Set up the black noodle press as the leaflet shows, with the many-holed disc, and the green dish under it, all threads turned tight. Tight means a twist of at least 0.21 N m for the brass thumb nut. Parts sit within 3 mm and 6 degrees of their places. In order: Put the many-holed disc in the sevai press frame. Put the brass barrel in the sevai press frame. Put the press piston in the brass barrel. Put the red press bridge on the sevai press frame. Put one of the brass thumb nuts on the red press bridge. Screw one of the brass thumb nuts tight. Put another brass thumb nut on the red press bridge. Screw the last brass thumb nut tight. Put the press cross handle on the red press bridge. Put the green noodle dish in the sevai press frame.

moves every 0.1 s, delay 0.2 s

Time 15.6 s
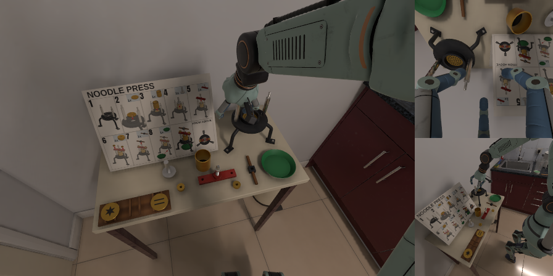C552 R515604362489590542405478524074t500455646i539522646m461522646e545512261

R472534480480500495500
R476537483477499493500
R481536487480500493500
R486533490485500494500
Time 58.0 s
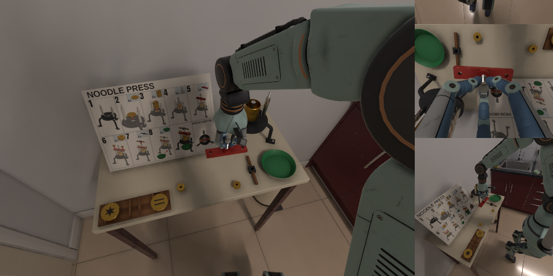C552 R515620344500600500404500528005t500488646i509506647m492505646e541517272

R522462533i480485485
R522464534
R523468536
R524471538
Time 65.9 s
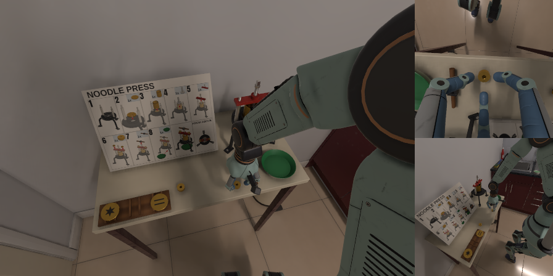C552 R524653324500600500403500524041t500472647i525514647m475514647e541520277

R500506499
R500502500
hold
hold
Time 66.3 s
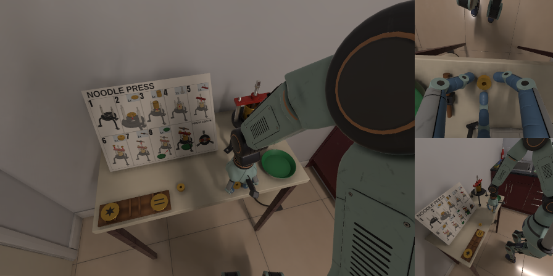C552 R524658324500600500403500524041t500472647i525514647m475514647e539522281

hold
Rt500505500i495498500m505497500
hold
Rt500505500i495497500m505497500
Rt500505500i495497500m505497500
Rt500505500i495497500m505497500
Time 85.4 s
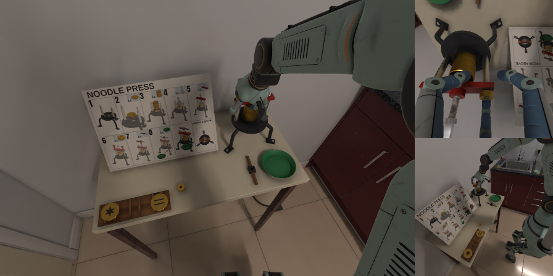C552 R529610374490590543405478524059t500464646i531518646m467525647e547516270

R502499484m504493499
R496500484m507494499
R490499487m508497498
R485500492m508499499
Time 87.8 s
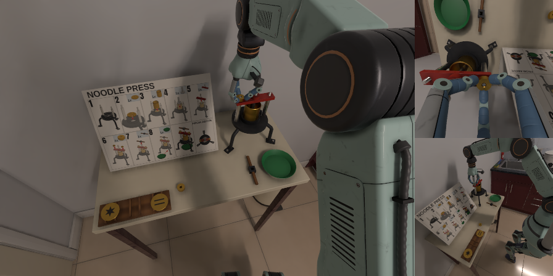C552 R526605378500600500403500524022t500481643i518508644m484509643e541532293

Rt500497501i503503501m497502501
Rt500501500i500500499
Rt500502499m502499499
Ri499499499
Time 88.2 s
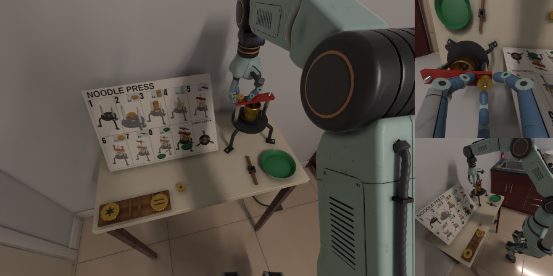C552 R526605378500600500403500524039t500473647i524514647m476514647e541532294

R499500500
R499500499
Rt500505500i497498500m504497500
hold
Rt500505500i497498500m504497500
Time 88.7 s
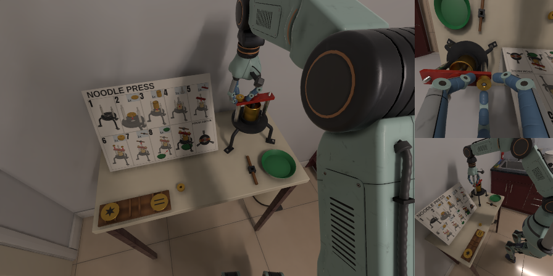C552 R526605378500600500403500524036t500474647i523513646m477513647e541532293

Rt500505500i496498500m505498500
Rt500505500i496498500m505498500
Rt500500499m505498500
R499500500t500502499i499499500m502499499
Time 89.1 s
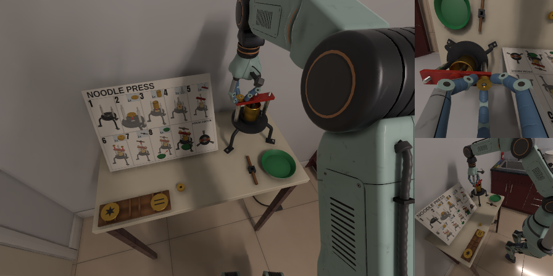C552 R526605378500600500403500524025t500480647i519511646m482510647e541532293

Rt500510496i490494495m512493494
Rt500519492i480489489m521488487
Rt500520490i478488487m523487485
R499500500500503500500t500520490i479487487m523487485
R499499500500509500500t500520489i478487486m524486484
R499499500500513500500t500522488i476486484m525485483
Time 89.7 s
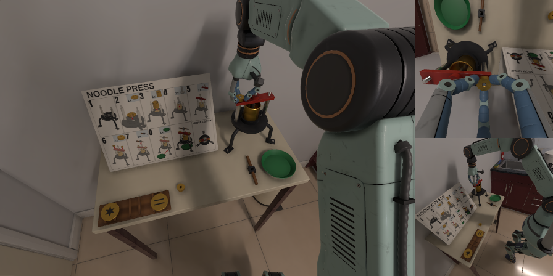C552 R526605378500600500403500524021t500482647i516510646m484509646e541532293

R499500500500514500500
R499499500500515500500i475488484
R499499499500515500500i474488484m523483483
R499499499500515500500
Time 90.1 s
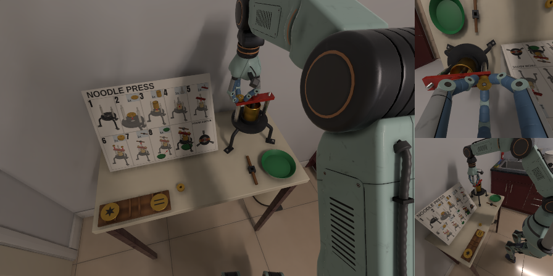C552 R526605378500600500408500540021t500482646i518508646m486510646e541532293

R499499499500515500500
R499499500500515500500
R499499500500515500500i473490483m522481483
R499499499500512500500
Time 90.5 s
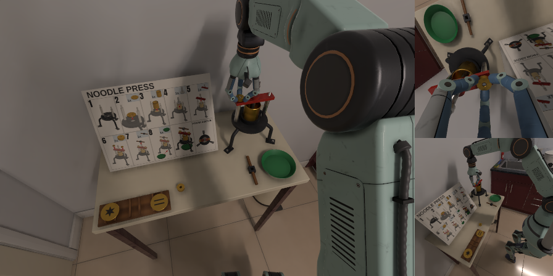C552 R526605378500600500419500559021t500482646i518508646m486510646e541532293

R499499499500506500500
hold
Ri472491484m521480484
hold
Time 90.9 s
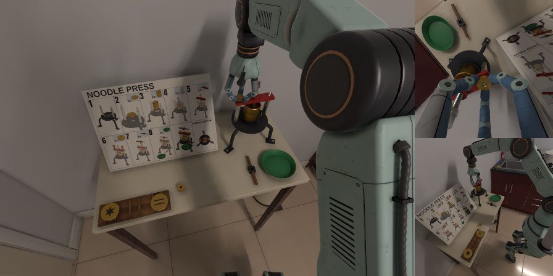C552 R526605378500600500429500571021t500482646i518507646m486511646e541532293

R499499500500504500500i472492483m520479483
R499499500500510500500
R499499500501513500500
R499499500501514501500
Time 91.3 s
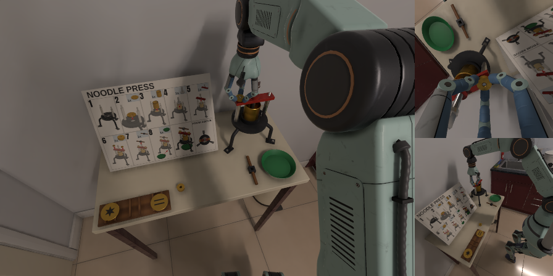C552 R526605378500600500431500572021t500482646i518508646m486510646e541532294

R499499500500515501500
R499499500500515500500i472493484m520478483
R499499500500512500500
Rt501522488i471494483m519477483
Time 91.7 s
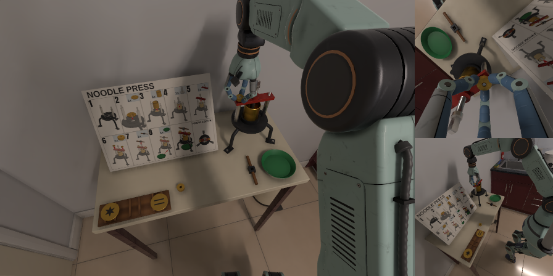C552 R526605378500600500446500584021t500482646i518507646m486511646e541532293

hold
hold
Rt500511495i485495493m512490493
Rt500499500i499500500m501500500
Rt500498500i502501500m498501500
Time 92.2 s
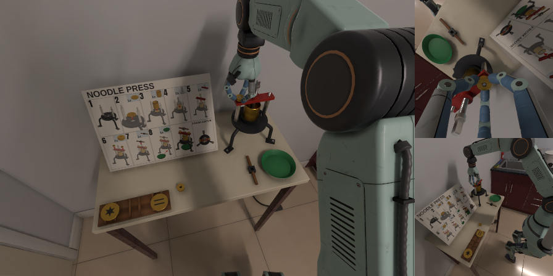C552 R526605378500600500454500589021t500482646i518507646m486511646e541532293

Rt500496500i503503500m496501500
R499500500t500493500i506506500m492502500
Rt500493499i504505500m491502499
Rt500496500m494501500
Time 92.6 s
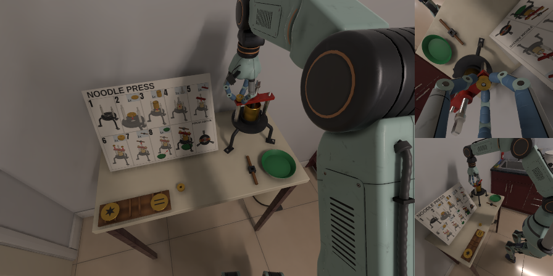C552 R526605378500600500454500589028t500477647i521509646m483513647e541532293

hold
Ri500501500
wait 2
R500495500i500501501
R500489499
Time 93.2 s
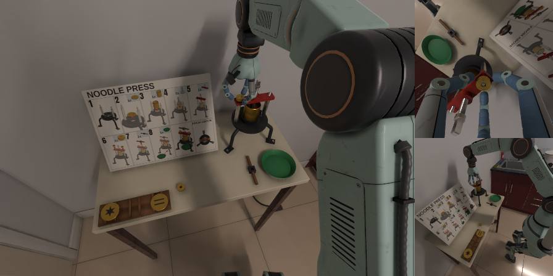C552 R526605378500600500455500589039t500472647i524513646m476514646e541532293

R498482497
R494478494501499500500m499500500
R489482487504496500500
R484490480507491501500
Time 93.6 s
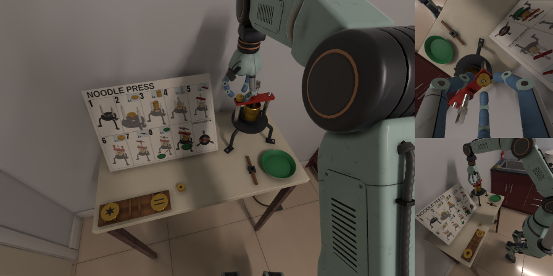C552 R526601377500600500455500589040t500472647i524514647m476514646e541531292

R480501476511485502500
R479511474515481501500
R480517475517479501500
R481518475518477501500
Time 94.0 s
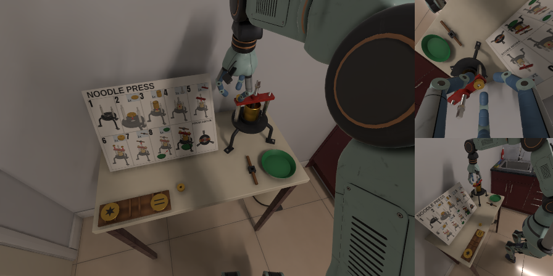C552 R519597370498599511443490582040t500472647i524514647m475514647e541522280

R481520475517476499500
R480522475516475498500
R478523475512474496500
R478524474508473494500
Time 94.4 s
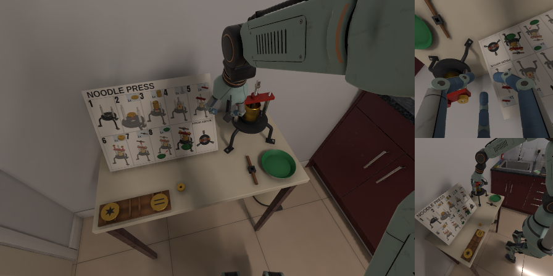C552 R510604360490593535420472552040t500472647i524514647m475514647e543513263

R477525474506473492500
R477526474504473491500
R477526474502472490500
R477525475500473490500
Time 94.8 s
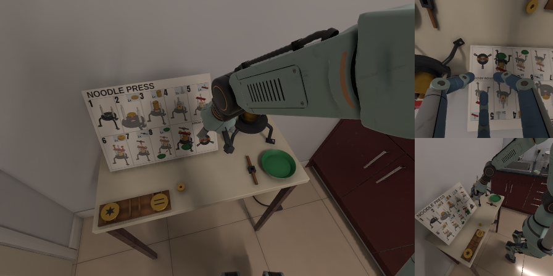C552 R500615349482589543404475512040t500472647i524514647m475514647e543511258

R479525477495474489500
R480524479491475487500
R480522481489476487500
R481522481487477487500
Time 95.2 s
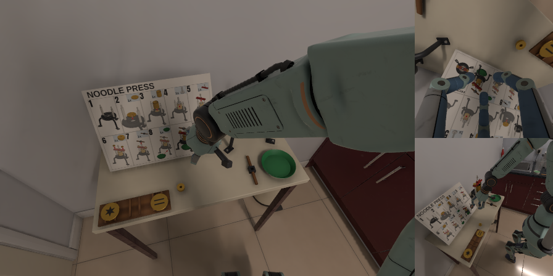C552 R490627338481592534405491471040t500472647i524514647m475514647e539513262

R481523482487479487500
R481524482488480489500
R483524483491485493500
R486522485494490495500
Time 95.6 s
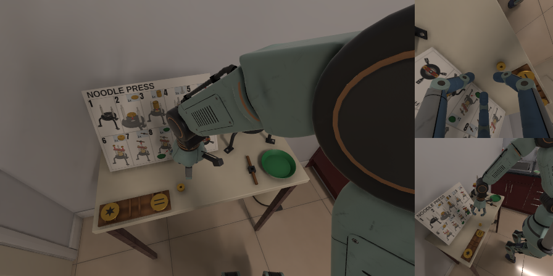C552 R482637329492599512420501441040t500472647i524514647m475514647e529519271

R492516490496495497500
R495510494
hold
hold
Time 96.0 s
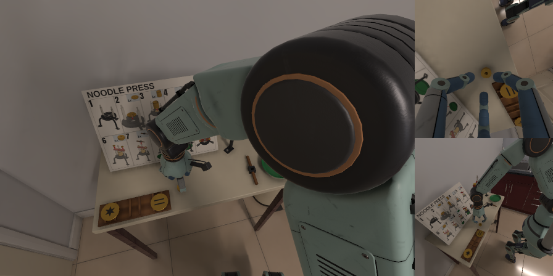C552 R476646322500600500431501428040t500472647i524514647m475514647e520525277

R500500500
hold
hold
R500503500
R499508500
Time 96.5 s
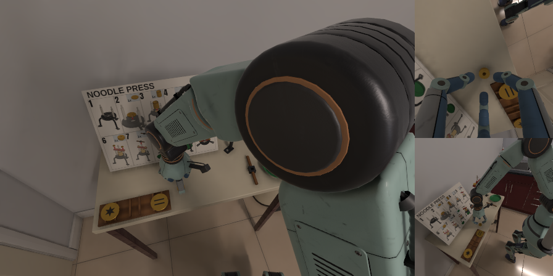C552 R475647321500600500431500428040t500472647i524514647m475514647e520525277

R499515500
R499519500
R499519500
R499517500
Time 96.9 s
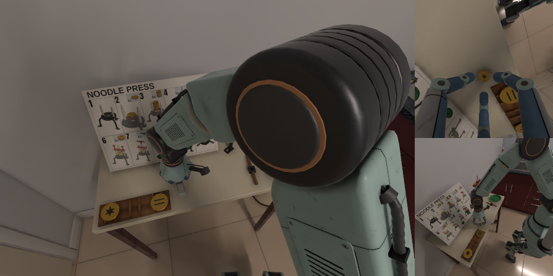C552 R475652321500600500431500428040t500472647i524514647m475514647e518527278

R500512500
R501506500
R500502500
hold
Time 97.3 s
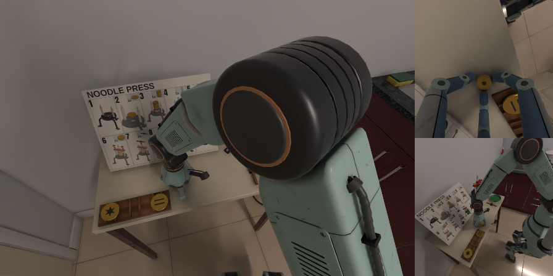C552 R475658321500600500431500428040t500472647i524514647m475514647e516530282

R500500500
hold
Rt500506500i495497500m504498500
hold
Rt500506500i495497500m504498500
Rt500506500i495497500m504497500
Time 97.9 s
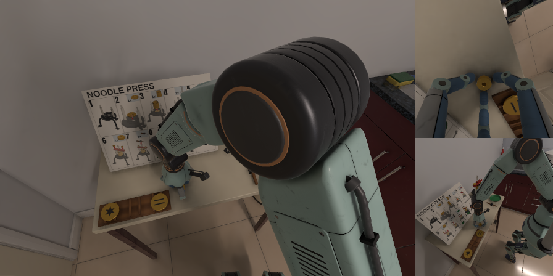C552 R475658321500600500431500428035t500475647i522513647m477513647e515531282

Rt500506500i495497500m504497500
Rt500501499i499499499m504497500
Rt500502499i497498499m501499500
Rt500508497i490494495m508495496
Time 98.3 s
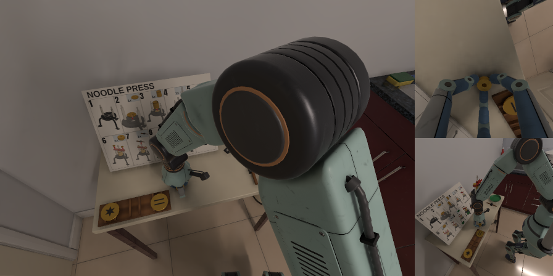C552 R475658321500600500431500428025t500481647i518510648m481511647e515531282

Rt500514494i483490491m515492492
Ri484491492
hold
R500497500
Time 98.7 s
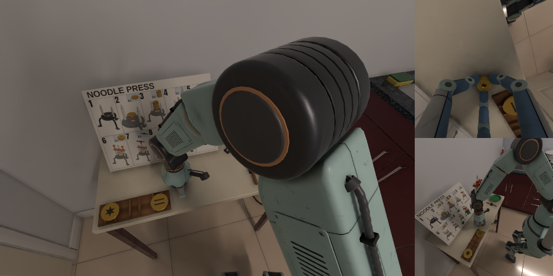C552 R475658321500600500431500428022t500482646i516509647m482510646e515531282

R501493501t500511495m513491493
R506485505
R511476509
R518469515
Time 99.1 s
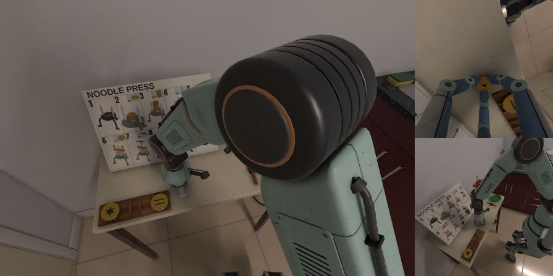C552 R475656322500600500431500428022t500483646i516510647m482510646e516530281

R524465520
R528462523t500513494i483490491m516491491
R531461525t500515493i481489489m518490490
R531462526t500516492i480488488m519489489
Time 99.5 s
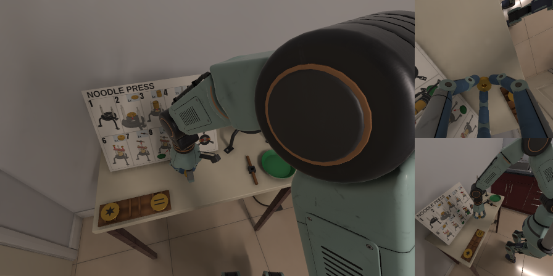C552 R484642329500600500431500428022t500483646i516510647m482510646e524524278

R532462526
R532463526m519488489
R533463527i479488488
R533464527
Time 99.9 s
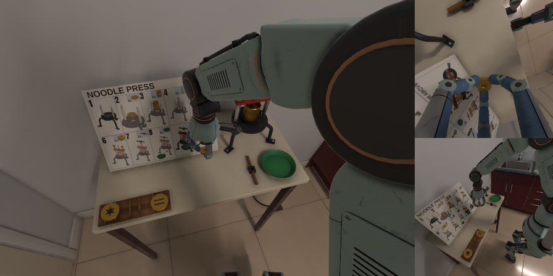C552 R498625340500600500431500428021t500483646i516509647m483510646e533520275

R532464527
R532465527
R533466527
R533468527
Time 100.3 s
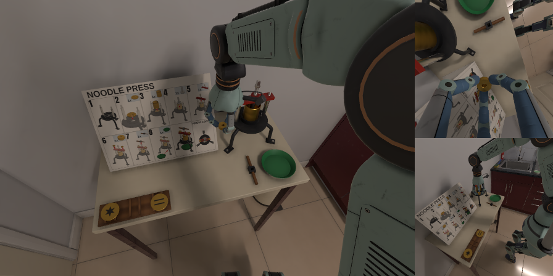C552 R513609352500600500431500428021t500483646i516509646m483510646e539518274

R534468528
R535469529
R536471530
R538476531
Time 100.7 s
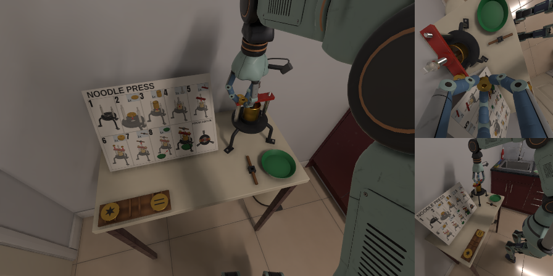C552 R528594364500600500431500428021t500483646i516509646m482510646e543521279

R538483531
R536498529
R530512525
R521522518
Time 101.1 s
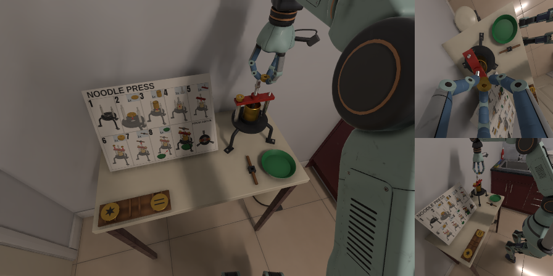C552 R544584377500600500431500428021t500483646i516509646m482510646e547528290

R512526510
R506520505t500513494i483490491m517490491
R501511502t500512495i485491492m515491492
Rt500511495i486492492m514492493
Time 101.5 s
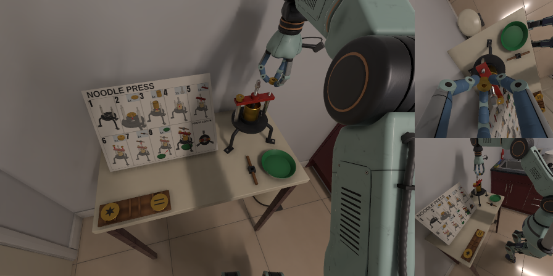C552 R553594384500600500431500428021t500483646i516509646m482510646e551536298

hold
hold
hold
hold
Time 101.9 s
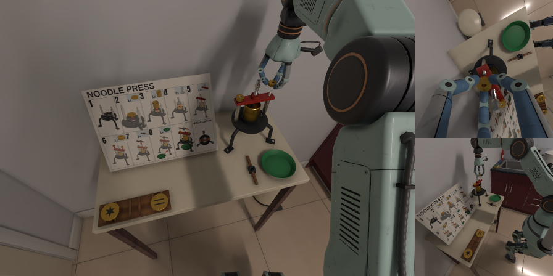C552 R553596385500600500431500428022t500482646i516509646m483510646e551536298

R500505499
R501510499
R501513499
R500515500
R500513500
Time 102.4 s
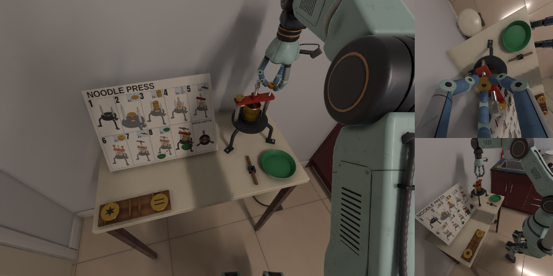C552 R553598384500600500431500428022t500482646i516509646m483510646e551536298

R500509500
R500506499
R500504500
hold
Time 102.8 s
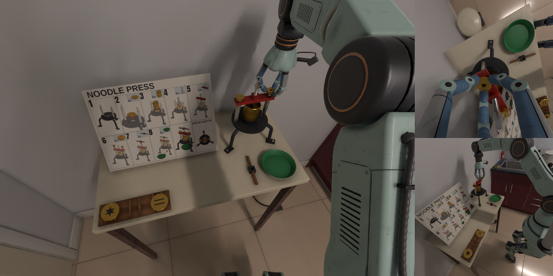C552 R553603384500600500431500428022t500482646i516509646m483510646e551536298

Rt500513494i484491492m515490492
Rt500515493i482490490m517489490
Rt500516492i480489489m519488489
R500501500500504500500
R500501500500522500500
R500501500500542500500
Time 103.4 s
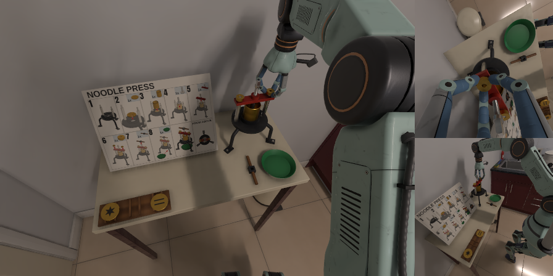C552 R553604384500600500431501428021t500482646i516509646m483510646e551536298

R500501500500552500500
R499501500500553500500
R499501500500553500500
R500501500500549500500
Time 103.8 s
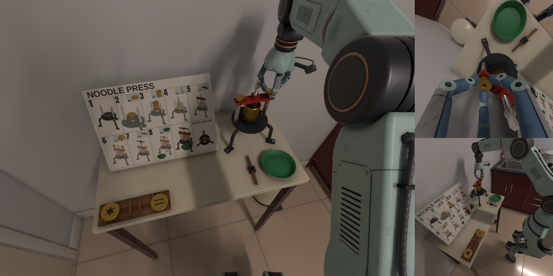C552 R553604384500600500404500473021t500483646i516509646m483510646e551536298

R500501501500532500500
Rt500512494i484492492m514490492
Rt500504498i494497498m505497498
Rt500499500i501501500m499500500
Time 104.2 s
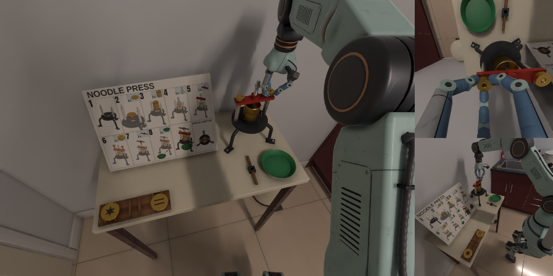C552 R553604384500600500408500539021t500483646i517509646m483510646e551536298

Rt500497500i502502500m497502500
Rt500496500i503502500m496502500
R500501500
Rm499500500
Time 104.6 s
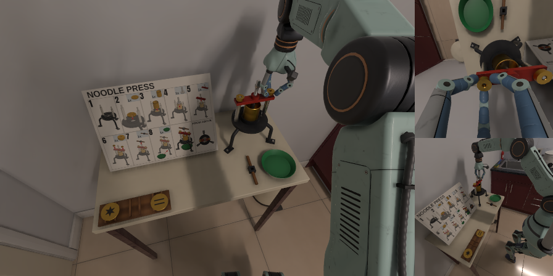C552 R553604384500600500408500540027t500480647i519510647m481511646e551536298

Rt500498500i501501500
Rt500494500i505503500m496502501
R500499500500498500500t500487500i510507500m490506501
R500498500500496500500
R499499500500495500500
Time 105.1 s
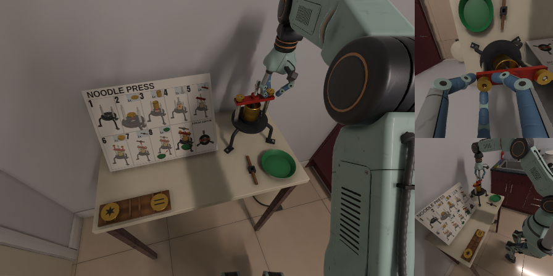C552 R553605384500600500408500539037t500473647i523513647m478513646e551536298

R500500500500495500500
R501501498503494501500
R501503494506495502500
R502505492511497503500
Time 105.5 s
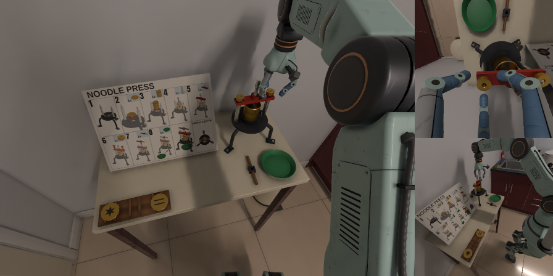C552 R553604384500600501405500532055t500464647i531518647m470518647e551536298

R502507492516499504500
R502508492518500504500
R501508493518500504500
R501507495517500504500
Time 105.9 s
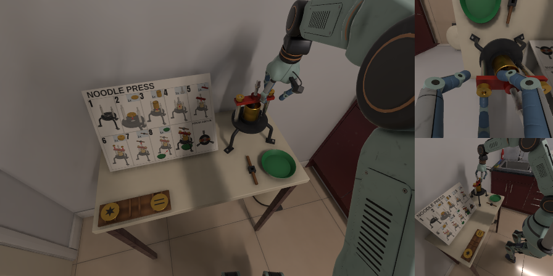C552 R554607382495598520404489527055t500464647i531518647m469518647e552526287

R501506496515500504500
R501503498508500502500
R501501499m502499499
R500501500500500500500m503498499
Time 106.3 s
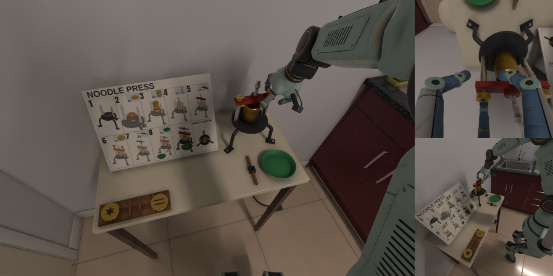C552 R554610380490590542405478524057t500464647i531518647m467520647e553518276

R500500500
R501500499m503497499
R506499498
R511499496m504497499
R512498492m505496499
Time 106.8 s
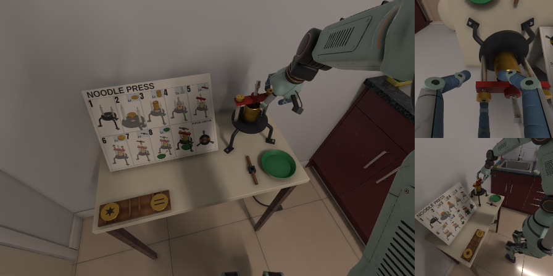C552 R554610380490590543405478523057t500464647i531518647m467520647e553518275

R509498488m506495498
R504498486m509495498
R499499486
R494499488m510499498
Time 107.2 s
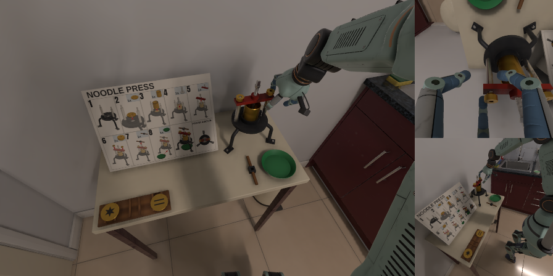C552 R558609377490590543405478524059t500464647i531518647m463518647e554517273

R489500491
R486500496
R485501501m502505501
R487501507m499508502
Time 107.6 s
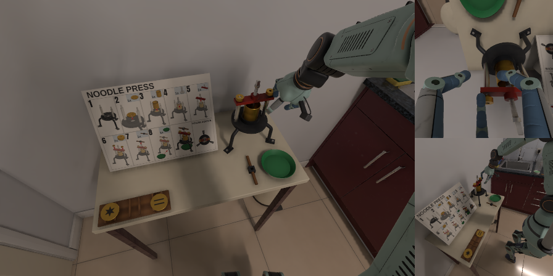C552 R557609373490590543406478524052t500464647i531518647m471510644e553515269

R490502511m495510503
R495502515m492512504
R500503516m488510504
R506502514m488508503
